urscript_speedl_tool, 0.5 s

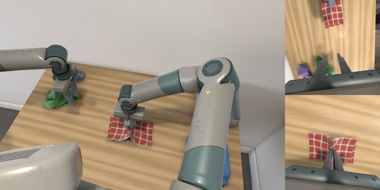R -37 923 468, 0 100 0, -98 0 18, 7. L -291 803 546, 0 100 0, -18 0 -98, 40. Base. Camera 961, 2 81 58, 100 -2 0

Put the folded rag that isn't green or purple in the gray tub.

speedl(in_tool([0.000, -0.002, -0.130, 0.00, 0.00, 0.00]), a=5) # right
rq_move(245) # right
speedl(in_tool([0.000, 0.000, 0.000, 0.00, 0.00, 0.00]), a=5) # left
rq_move(175) # left
set_base([0.000, 0.000, 0.000])
